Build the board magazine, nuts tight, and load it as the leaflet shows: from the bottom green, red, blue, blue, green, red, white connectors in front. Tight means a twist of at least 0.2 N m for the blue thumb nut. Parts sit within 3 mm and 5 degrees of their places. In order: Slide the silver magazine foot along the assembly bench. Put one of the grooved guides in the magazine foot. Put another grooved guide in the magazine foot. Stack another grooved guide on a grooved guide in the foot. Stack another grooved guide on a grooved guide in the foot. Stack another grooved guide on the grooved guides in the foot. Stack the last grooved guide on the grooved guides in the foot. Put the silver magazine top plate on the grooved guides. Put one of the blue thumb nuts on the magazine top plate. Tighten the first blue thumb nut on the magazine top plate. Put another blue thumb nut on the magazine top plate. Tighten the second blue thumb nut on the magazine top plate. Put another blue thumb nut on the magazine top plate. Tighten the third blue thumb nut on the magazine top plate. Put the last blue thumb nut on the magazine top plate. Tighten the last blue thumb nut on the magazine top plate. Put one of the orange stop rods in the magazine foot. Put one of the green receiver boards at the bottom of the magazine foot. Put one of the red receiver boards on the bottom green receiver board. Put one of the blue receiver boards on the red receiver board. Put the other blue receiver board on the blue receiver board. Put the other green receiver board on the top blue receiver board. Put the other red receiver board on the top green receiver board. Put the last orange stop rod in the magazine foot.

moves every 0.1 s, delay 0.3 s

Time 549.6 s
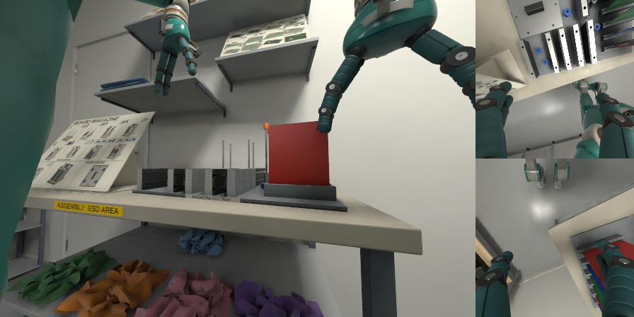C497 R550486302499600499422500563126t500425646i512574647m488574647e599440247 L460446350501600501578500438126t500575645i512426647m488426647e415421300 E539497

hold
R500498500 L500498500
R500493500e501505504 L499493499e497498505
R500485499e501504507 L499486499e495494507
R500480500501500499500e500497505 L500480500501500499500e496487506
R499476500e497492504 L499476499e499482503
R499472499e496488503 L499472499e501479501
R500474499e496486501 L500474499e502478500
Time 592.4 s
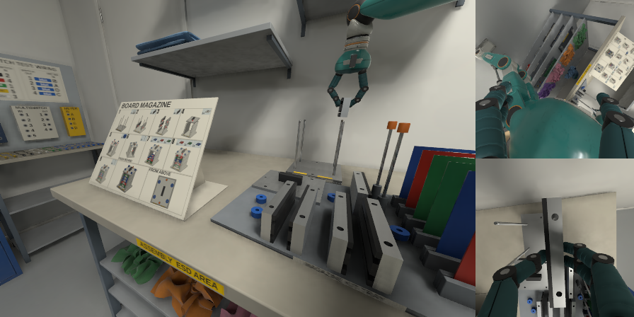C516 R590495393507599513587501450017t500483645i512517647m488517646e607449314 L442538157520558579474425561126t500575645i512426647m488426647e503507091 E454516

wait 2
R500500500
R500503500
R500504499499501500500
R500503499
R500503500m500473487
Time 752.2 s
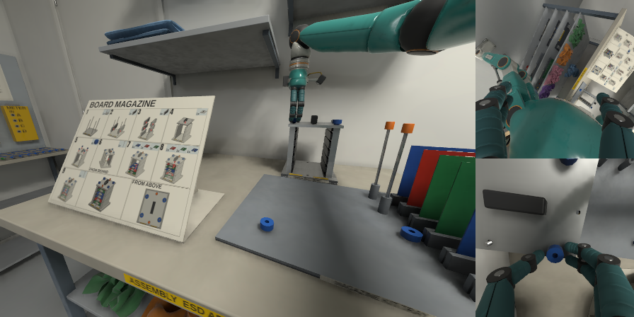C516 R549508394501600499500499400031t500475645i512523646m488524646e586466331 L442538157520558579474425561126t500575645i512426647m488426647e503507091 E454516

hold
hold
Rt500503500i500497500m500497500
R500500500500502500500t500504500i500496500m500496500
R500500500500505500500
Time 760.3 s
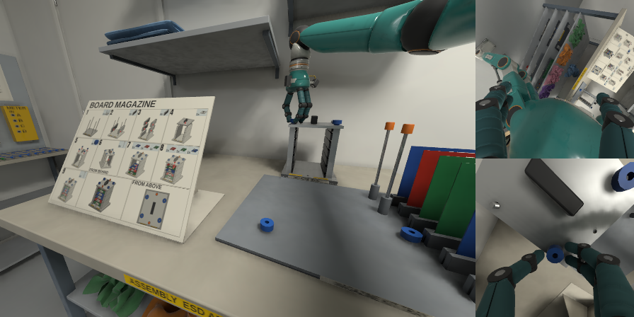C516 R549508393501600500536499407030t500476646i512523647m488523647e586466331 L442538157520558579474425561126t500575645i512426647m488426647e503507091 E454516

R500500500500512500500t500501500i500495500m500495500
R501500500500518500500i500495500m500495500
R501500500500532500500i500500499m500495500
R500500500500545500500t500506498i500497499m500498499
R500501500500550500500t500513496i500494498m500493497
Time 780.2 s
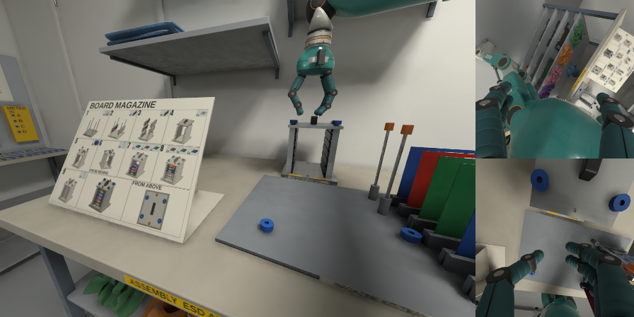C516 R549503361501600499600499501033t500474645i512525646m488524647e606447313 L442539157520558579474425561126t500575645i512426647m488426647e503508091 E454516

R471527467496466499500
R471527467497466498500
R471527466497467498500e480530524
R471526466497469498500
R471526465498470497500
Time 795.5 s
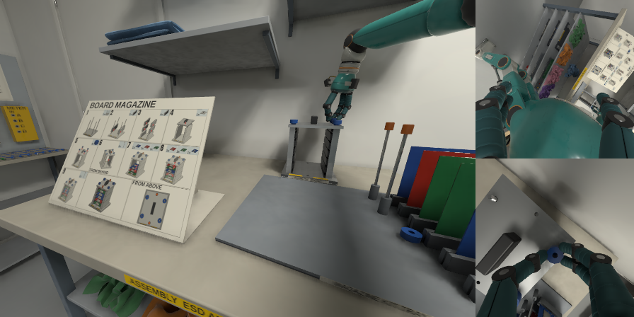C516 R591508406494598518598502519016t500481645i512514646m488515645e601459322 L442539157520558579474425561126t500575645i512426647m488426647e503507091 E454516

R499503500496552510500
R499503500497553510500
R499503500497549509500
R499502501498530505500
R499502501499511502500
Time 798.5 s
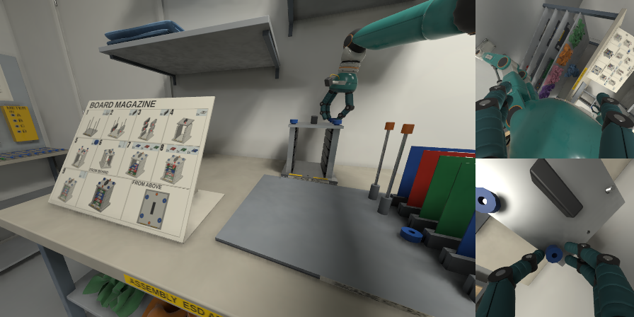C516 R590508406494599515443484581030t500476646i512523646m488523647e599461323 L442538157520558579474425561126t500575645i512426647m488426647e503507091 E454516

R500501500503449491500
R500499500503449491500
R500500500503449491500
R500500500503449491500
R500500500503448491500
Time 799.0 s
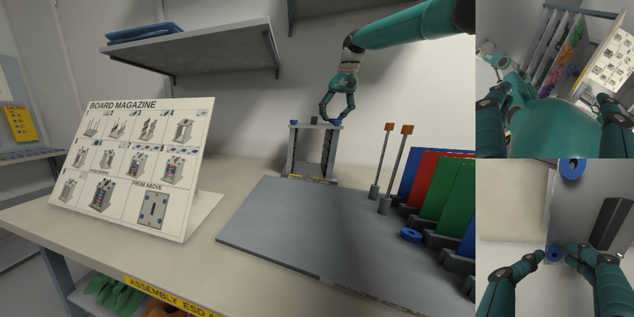C516 R590508406494599515400495496030t500476646i512523646m488523647e599460323 L442539157520558579474425561126t500575645i512426647m488426647e503508091 E454516

R500501500503450491500
R500501500503449491500
R500501500503448491500
R500501500503452492500
R500500500502471495500
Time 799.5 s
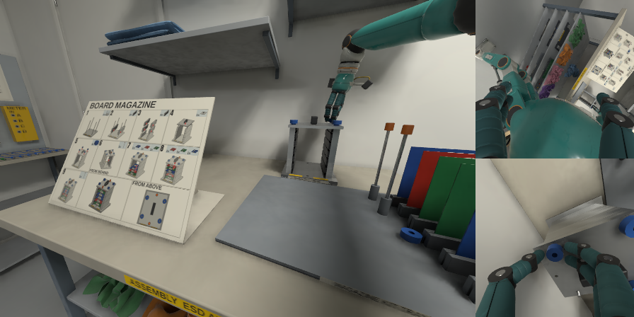C516 R591508406495599516457512411030t500476646i512523646m488523647e600461323 L442539157520558579474425561126t500575645i512426647m488426647e503508091 E454516

hold
hold
R500500500500500500500
hold
Rt500505500i500496500m500496500
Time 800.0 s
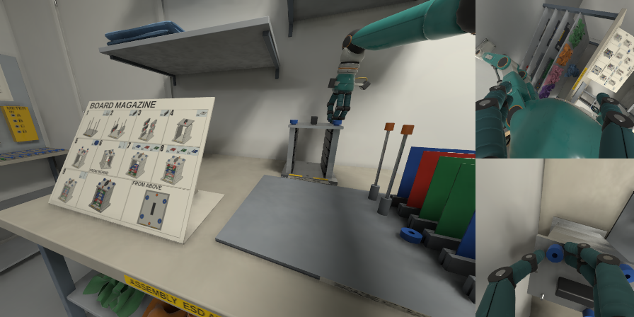C516 R591508406496599517492516402030t500476646i512523646m488523647e600461323 L442539157520558579474425561126t500575645i512426647m488426647e503508091 E454516

R500500500500501500500t500506500m500495500
R500500500500502500500t500506500i500496500
R500500500500504501500t500506500i500496500m500495500
R500500499499507502500t500501499i500496500m500495500
R500501499499512502500t500500499i500501500m500495500
R500501500499518503500i500501500m500495500
R500500500498531505500t500503499i500499500m500499500
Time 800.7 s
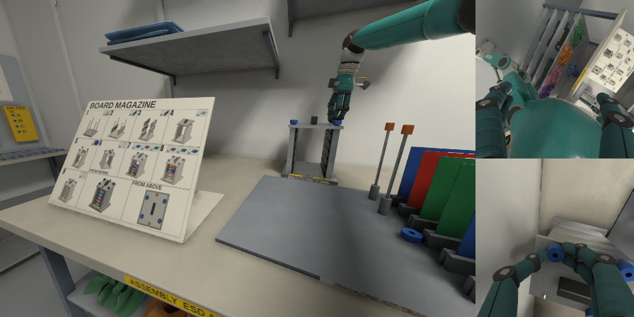C516 R591508406495599516485516402020t500481646i512518647m488517647e600461323 L442539157520558579474425561126t500575645i512426647m488426647e503508091 E454516

R500500500497544508500t500507498i500496499m500498499
R500501500497550509500t500508498i500495499m500497498
R501501500497550509500t500507498i500497499e499498501
R500501499497551509500t500507498i500496499
R500500499497550509500t500507498i500495499m500496499
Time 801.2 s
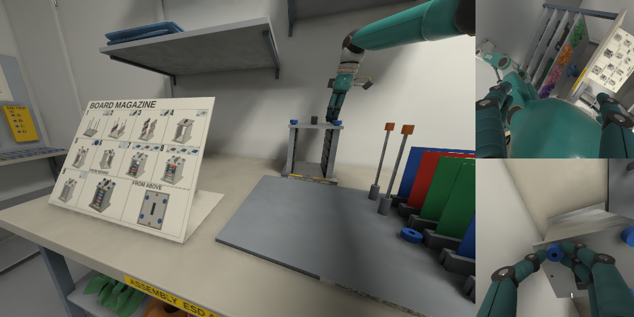C516 R590508406495599516420506440018t500481646i512518646m488515647e600461323 L442539157520558579474425561126t500575645i512426647m488426647e503508091 E454516

R500501499496551509500i500494498m500495498
R499501499496551509500t500508498m500494498
R499501499497550509500t500508497i500492497m500493497
R498501500497550509500
R498501500497550510500
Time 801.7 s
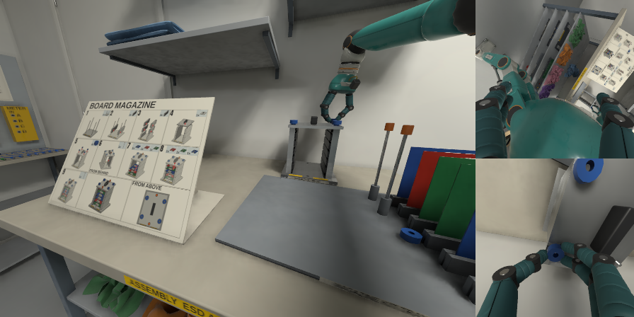C516 R591508406495599515403491522018t500482645i512518647m488516647e599461323 L442539157520558579474425561126t500575645i512426647m488426647e503508091 E454516

R498501500497550510500t500507498m500492497
R498501500497551509500
R498501501497551509500
R498501501498550510500
R498501501498551510500e503494496
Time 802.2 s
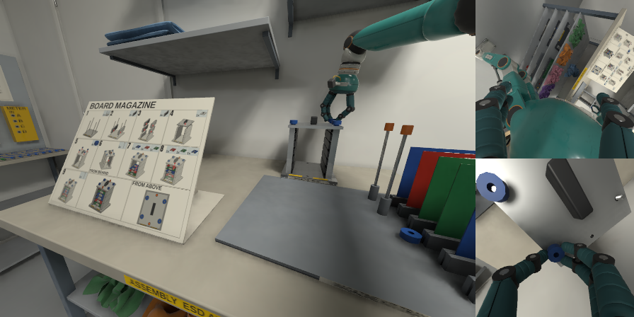C516 R591509406494599515466484593017t500483644i512518647m488516647e600461323 L442539157520558579474425561126t500575645i512426647m488426647e503508091 E454516

R499501502498551509500
R499501502497551509500
R499501502497550509500
R499501502498550509500m500494498
R499501501498551509500
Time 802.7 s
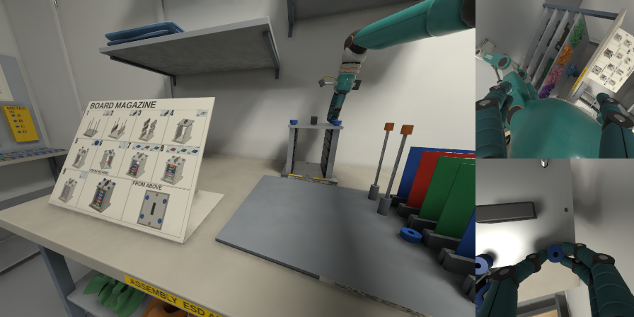C516 R591508406494598516559490580017t500482645i512518647m488515646e600459322 L442539158520558579474425561126t500575645i512426647m488426647e503508091 E454516

R500502501497551509500
R500502502497551509500
R499501502497551509500t500509497m500496499
R499501501497551509500
R500502501498550509500
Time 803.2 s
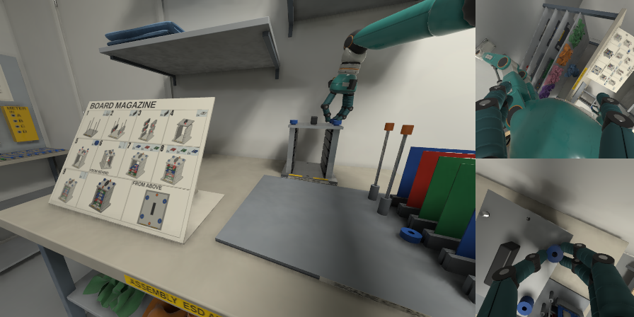C516 R591509406494598517600506496017t500481646i512516646m488514645e601459322 L442539158520558579474425561126t500575645i512426647m488426647e503508091 E454516

R500502501498550509500
R500501502497547508500
R500501502498529505500
R500502501500510502500
hold
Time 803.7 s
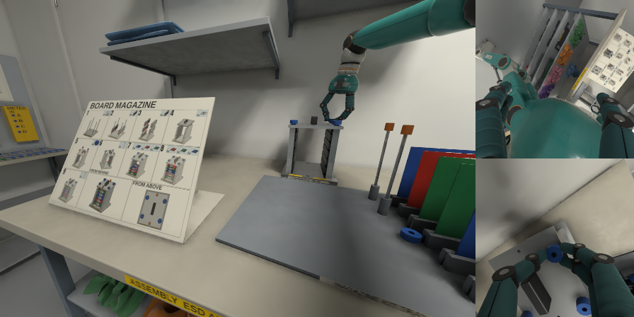C516 R590509406496598517553517417017t500480646i512516645m488513645e600460323 L442539158520558579474425561126t500575645i512426647m488426647e503508091 E454516

hold
R500501501500497500500t500508497i500497499m500498500
R500500502501493499500t500503499i500499500m500499500
R500500502501488498500t500499500i500501500m500501500
R500499501502482497500t500497500i500501500m500502500
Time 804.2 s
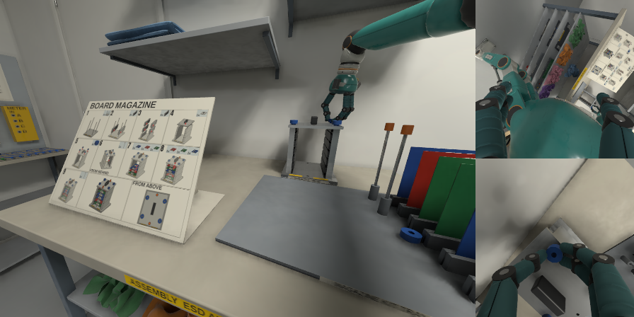C516 R590509406495599517546517413017t500480646i512516645m488513645e600460322 L442539157520558579474425561126t500575645i512426647m488426647e503508091 E454516

R501499501502468495500t500496500i500502500m500503500
R501500501503455492500t500495500i500503500m500505500
R501501501504449491500
R501500501504449491500m500504500e501497499
R501500501503449491500i500500499
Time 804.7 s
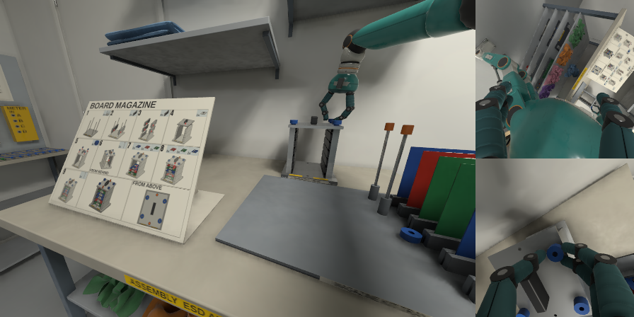C516 R590508406495598517588513454025t500476646i512520646m488517645e601460322 L442539157520558579474425561126t500575645i512426647m488426647e503508091 E454516

R500499500503449491500i500501500m500503501
R500500500503449491500t500501500i500502501
R500500500503449491500m500503501
R500500500503449491500i500502501
R500500500503449491500
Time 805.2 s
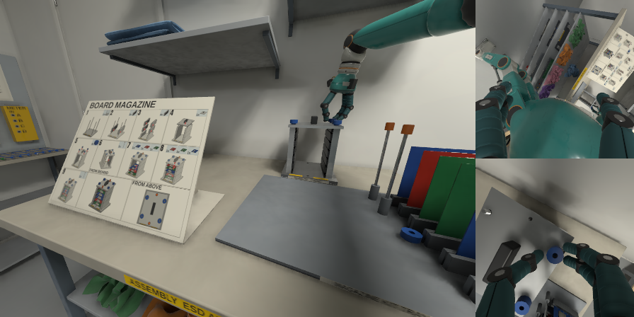C516 R590508407494598517588497548030t500475646i512522646m488522646e601459322 L442539157520558579474425561126t500575645i512426647m488426647e503508091 E454516

R500500500503449491500
R500500500503449491500
R500500500503449491500
R500500500503449491500e498498501
R500500500503449491500
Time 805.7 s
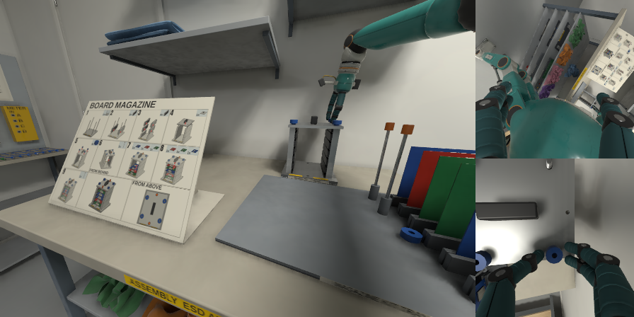C516 R590508406493598517518485597030t500475646i512523646m488523646e600460323 L442539157520558579474425561126t500575645i512426647m488426647e503508091 E454516

R500499500503449491500
R501499500503450491500
R500500500503449491500
R500500499503449491500
R500500500503449491500
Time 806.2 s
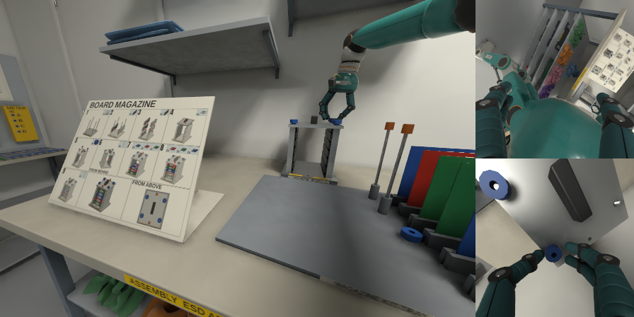C516 R590507407494599516421486560030t500475646i512523646m488523646e599460323 L442538157520558579474425561126t500575645i512426647m488426647e503507091 E454516

R500500500503449491500
R500500500503449491500
R500500500503449491500
R500500500503449491500
R499501500503449491500
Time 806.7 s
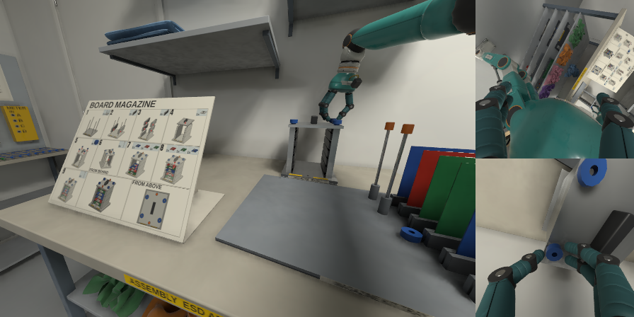C516 R591507406495599515403499477030t500475646i512523646m488523646e599461323 L442538157520558579474425561126t500575645i512426647m488426647e503507091 E454516

R500501500503450491500
R500501500503449491500
R500501500503453492500
R500500500502471495500
R500500500501489498500
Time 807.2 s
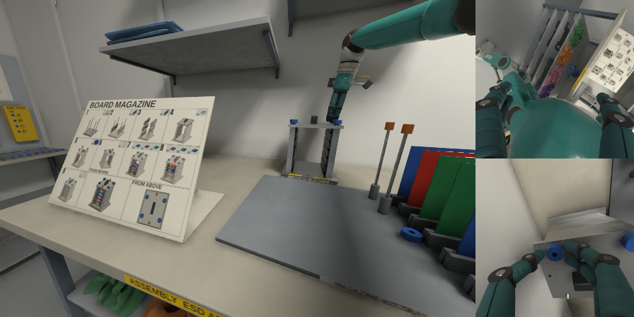C516 R590508406496599516466514407030t500475646i512523646m488523646e600461323 L442538157520558579474425561126t500575645i512426647m488426647e503507091 E454516

hold
hold
R500500500500502500500t500506499i500496500m500497500
R500500500500503501500i500495500m500496500
R500500500499504501500t500506499e498497500
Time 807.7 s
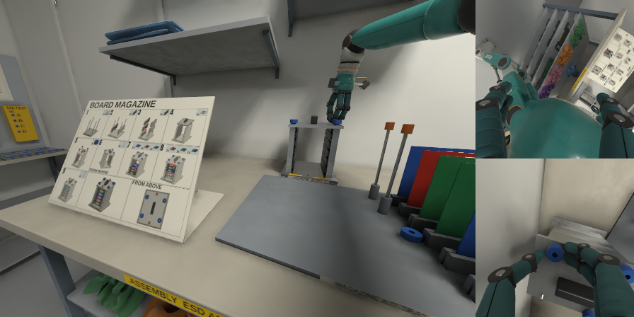C516 R590508406496599517492516402030t500475646i512523646m488523646e600461323 L442538157520558579474425561126t500575645i512426647m488426647e503507091 E454516

R501500500499506501500t500501500i500495500m500496500
R500500499499511502500i500495500m500496500
R500501499499518503500t500499500i500499500
R500500500498532505500i500501500m500496501
R500500500497544508500m500496501
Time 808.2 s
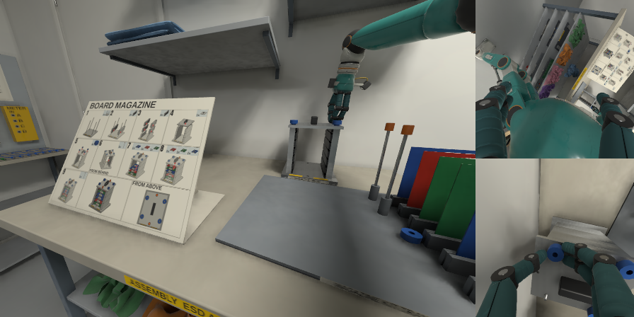C516 R590508406495599516480515403022t500479646i512517647m488518646e600460323 L442539157520558579474425561126t500575645i512426647m488426647e503508091 E454516

R500500500497550509500t500504499i500497499m500499499
R500500500497551509500t500507498i500494498m500497498
R500500500497551509500t500510497i500491498m500495497
R500500500497551509500i500493498
R500500500497551509500
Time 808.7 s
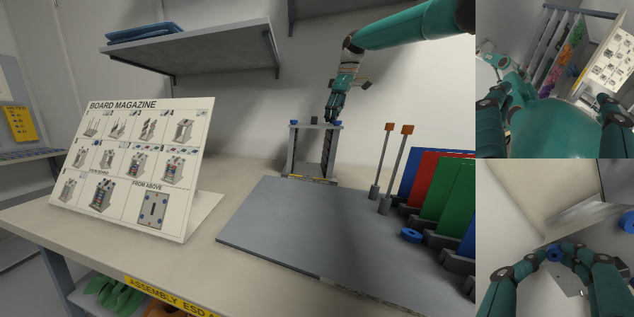C516 R590508406495599516415504447020t500479646i512517646m488515646e599461323 L442539157520558579474425561126t500575645i512426647m488426647e503508091 E454516

R500500500497551509500
R500500499497551509500i500492497
R499500500497551509500
R499500500497551509500
R499500500497551510500
